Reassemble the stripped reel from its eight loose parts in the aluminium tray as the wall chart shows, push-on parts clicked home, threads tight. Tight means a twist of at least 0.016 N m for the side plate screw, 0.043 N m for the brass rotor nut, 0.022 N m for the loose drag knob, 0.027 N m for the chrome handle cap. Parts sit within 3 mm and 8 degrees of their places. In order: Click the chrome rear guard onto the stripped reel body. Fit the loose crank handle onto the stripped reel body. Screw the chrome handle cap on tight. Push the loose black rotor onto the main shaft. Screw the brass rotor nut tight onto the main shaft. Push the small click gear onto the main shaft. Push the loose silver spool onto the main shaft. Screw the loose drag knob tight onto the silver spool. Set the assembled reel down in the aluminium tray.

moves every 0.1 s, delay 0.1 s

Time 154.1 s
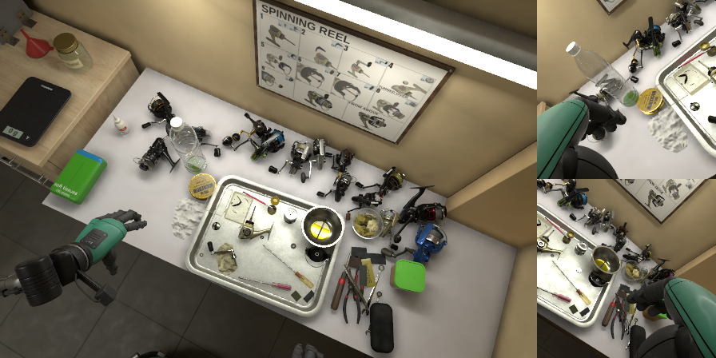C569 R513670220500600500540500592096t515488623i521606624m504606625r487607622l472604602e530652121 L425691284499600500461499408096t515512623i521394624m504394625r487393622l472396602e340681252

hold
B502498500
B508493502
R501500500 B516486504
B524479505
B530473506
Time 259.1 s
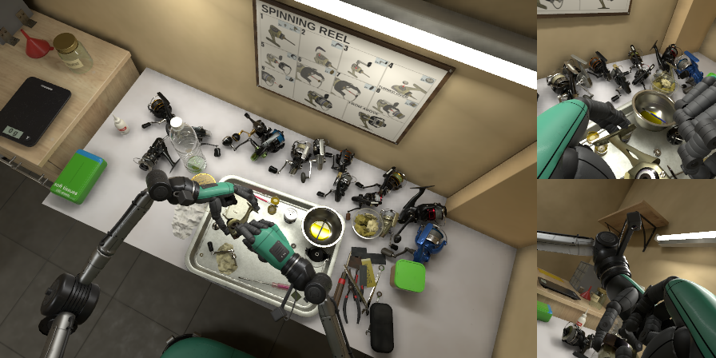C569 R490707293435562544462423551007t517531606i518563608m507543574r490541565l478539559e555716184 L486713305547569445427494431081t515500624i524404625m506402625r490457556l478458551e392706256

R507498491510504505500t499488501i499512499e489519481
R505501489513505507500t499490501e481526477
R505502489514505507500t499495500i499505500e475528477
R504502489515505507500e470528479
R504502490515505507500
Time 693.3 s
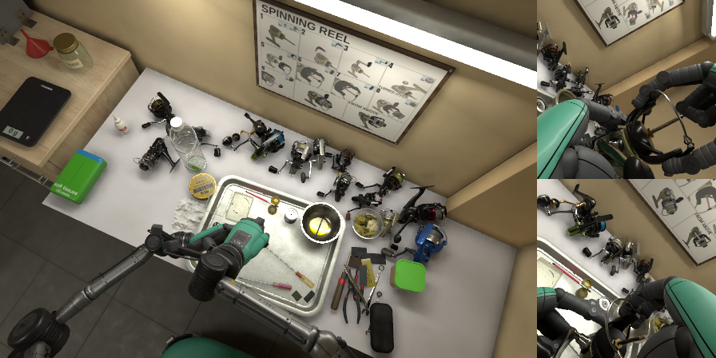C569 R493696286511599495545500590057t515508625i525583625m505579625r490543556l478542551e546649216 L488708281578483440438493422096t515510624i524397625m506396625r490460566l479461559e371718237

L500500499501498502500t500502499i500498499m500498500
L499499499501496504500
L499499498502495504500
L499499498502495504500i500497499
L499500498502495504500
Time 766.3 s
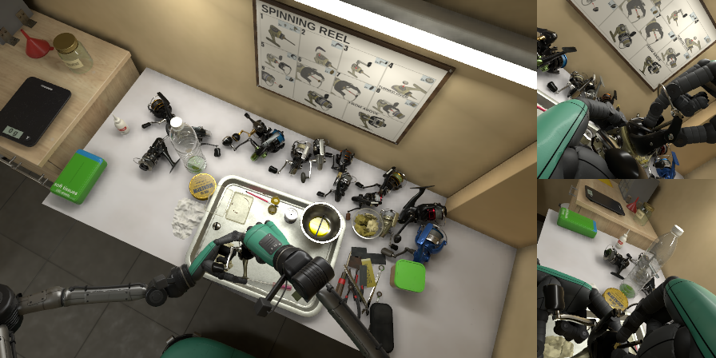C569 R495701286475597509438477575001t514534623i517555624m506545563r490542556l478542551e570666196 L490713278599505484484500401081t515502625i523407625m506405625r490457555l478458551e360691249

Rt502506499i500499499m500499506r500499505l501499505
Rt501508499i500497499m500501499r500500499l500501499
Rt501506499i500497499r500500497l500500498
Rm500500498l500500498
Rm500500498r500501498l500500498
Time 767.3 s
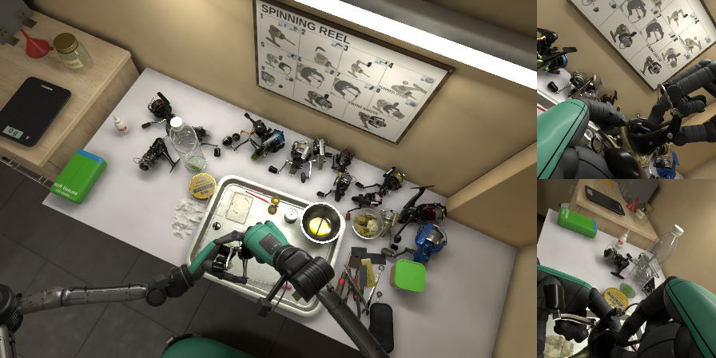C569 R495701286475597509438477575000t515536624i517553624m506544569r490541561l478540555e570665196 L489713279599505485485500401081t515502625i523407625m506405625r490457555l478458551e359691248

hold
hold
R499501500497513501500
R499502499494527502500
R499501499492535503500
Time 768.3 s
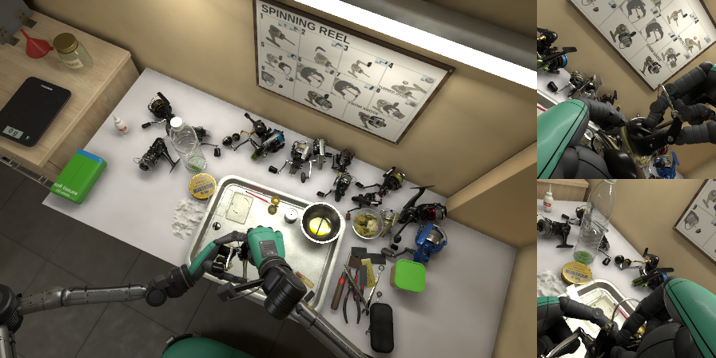C569 R495701286475596509504492600000t515535624i517553623m506544568r490541561l478540555e567656198 L489713278599505485485500401081t514502624i523407625m506405625r490457555l478458551e359692248

R498501500492535502500e481488521
R498501500492535503500
R498501499492535502500
R499501499492533502500t501505499i500499500e478491520
R499501499494521501500t501506499i500498500m500500499r500500499l500501499
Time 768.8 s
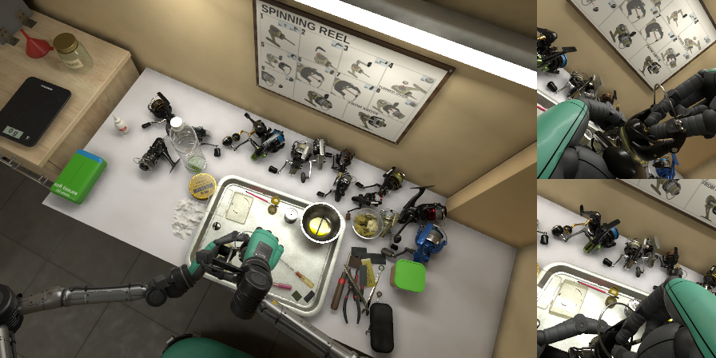C569 R494701285474596509559508580000t514537623i517553623m506544568r490541561l478540555e557651208 L490713278599505484484500401081t514502624i523407625m506405625r490457555l478458551e359692248

R499501500497509500500i501497499
Rt502506499i501494498m500500498r500500498l500501499
Rt502507498i501493498m500500498r500501498l501500499
Rt502508498i501494498m500500498l501500498
Rt502510497i501492497m500500498r500501498
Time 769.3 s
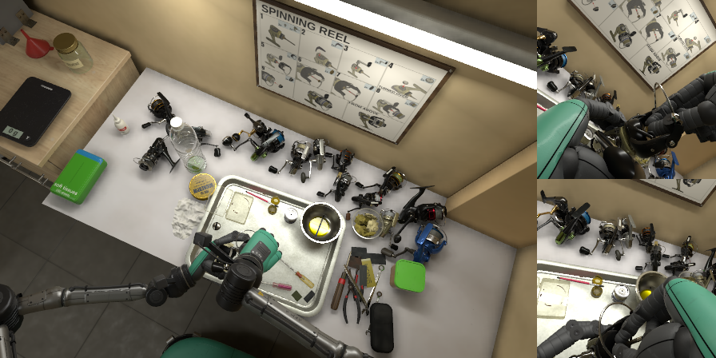C569 R494701286475596509569511572000t514539623i517551624m506544566r490542559l479541554e555650210 L490713278599505484484499401081t515502625i523407625m506405625r490457555l478458551e360692249

Rm500500498l500501498
R499501499500498499500t502506498i501495498m500500499l500500499
R500501498501494499500t500501500i500499500m500500501r500500501l500500501
R500500498502491499500t500499500i500501500
R501500499503489499500t500498500i500502500
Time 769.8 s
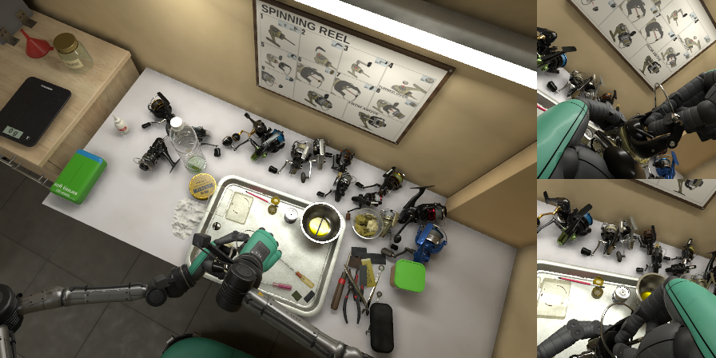C569 R494701285475596509565510575000t513539623i517552624m506545565r490542558l479541552e557651209 L490713278599505484484500401081t514502624i523407625m506405625r490457555l478458551e360691249

R501499499504483498500t501497500i500502500
R501498499507470497500t501497500i500503500
R502498499509459497500e525510474
R502498499511454497500t500499500 Lt504456496m499518498
R501499499512453497500
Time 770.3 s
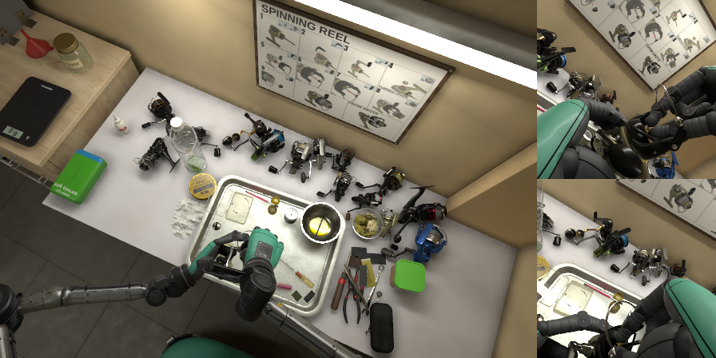C569 R495700285476597508524498597000t514535624i517555624m506545565r490542558l478541553e566654199 L490713278599505484484500401081t514502625i523407625m507405625r490457555l478458551e360691249

R500499499512454497500t500499500i499503501m500499503r500498503l500500502
R501499500511456497500t501498500i499504501m500499505r500498504l500500503
R501499501511458497500t501498501i499504501m500501504r499500504l500498505
R500499501511458497500i499503501m500501504r499501503l501498503
R499498500511456497500m500500502r500500502l501499503e494538511
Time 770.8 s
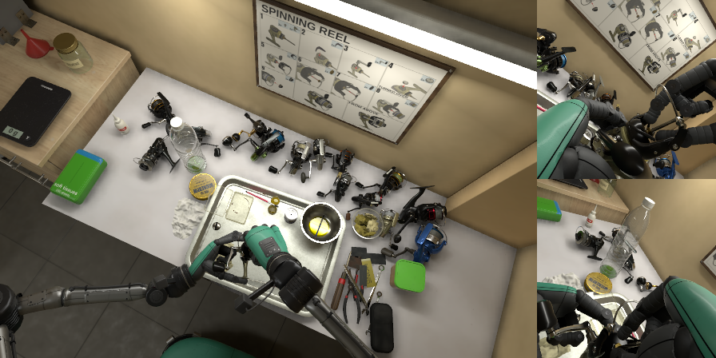C569 R495700285477597508450481584003t515533624i516559625m507544570r490541563l478540557e570664195 L490713278599505484484500401081t515502625i523407625m506405625r490457555l478458551e360691249

R500499500511453497500t500499500m500500502r500499503
R500500500509464498500m500500502r500500501l500500501
R500499500505482499500r500499501
R499499499m500499501
Ri500501500m500499501
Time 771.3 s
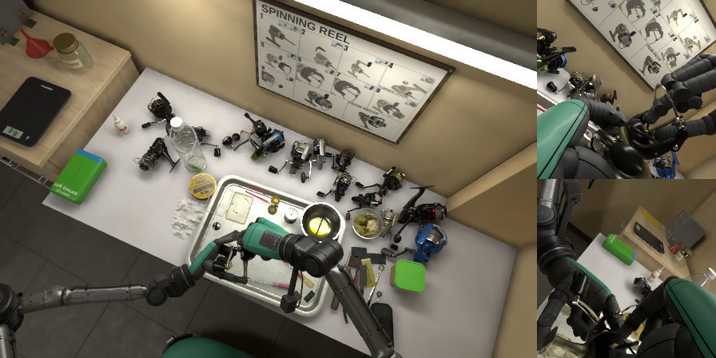C569 R495700285476597509413474542005t515532624i515560626m507544573r490540565l479539559e566674201 L490713279599505484484500401081t515502625i523407625m506405625r490457555l478458551e360691249

R500499499500500500500
hold
R500501500501497500500
R499502500502493500500
R499503499503489499500
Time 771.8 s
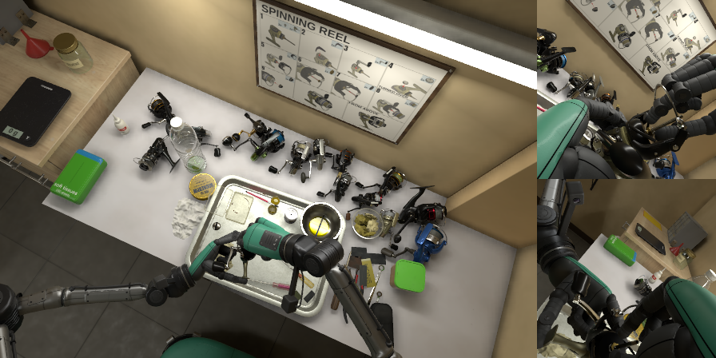C569 R495700285476597509412474540005t515532624i516561626m507543574r490540565l479539559e565675201 L490713278599505484484500401081t515502625i523407625m506405625r490457555l478458551e360691249

R499503500503488499500
R500502500503490499500t500505500i500496500r500500501l500500501
Rt500504499i500495499r500501500l501500500
Rt501509497i502490497m500500497r500501498l500500498
Rt501509497i502490497r500500497l501500497
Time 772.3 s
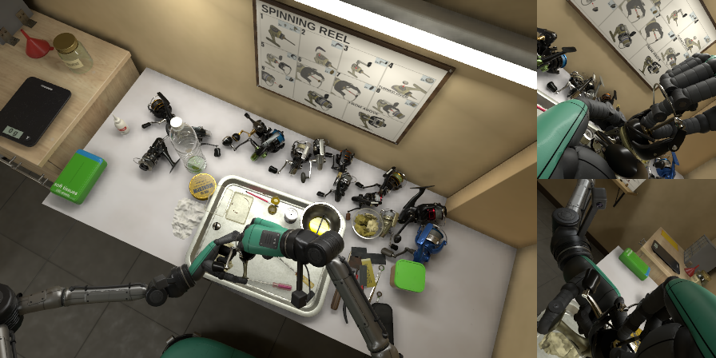C569 R495701285475596510407474525000t515536624i516557625m507543574r490540566l479539559e563676203 L490713278599505484484500401081t516502625i523407625m506405625r490457555l478458551e360691249

Rt501505499i501495499m500500497r500500497
Ri500498499m500500497r500500497l501500498
Rt500505499i500498499m500500497l500501498
Rt500506498i500497499r500501498
R499500499497510501500m500500498r500501498l500501499
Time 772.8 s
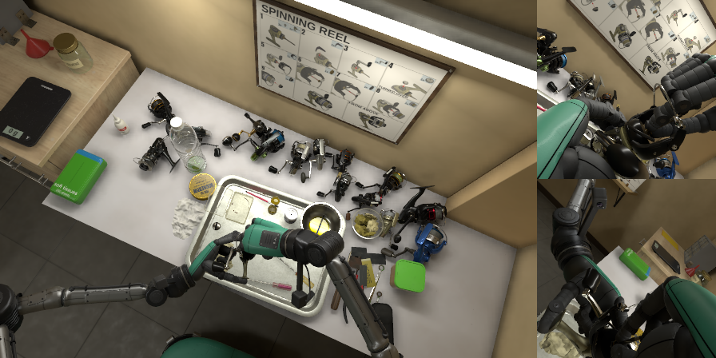C569 R495701285475596509407474526000t515538623i517554624m507544569r490541561l479540555e563676203 L490713278599505484484500401081t515502625i523407625m506405625r490457555l478458551e360691249

R499500500493528503500
R500500500490542504500i501496499l500500499
R500500499489545505500t502505499i501497499e516479479
R499500499489545505500t502506499i500496499
R498500499489544504500t503507498i501495498
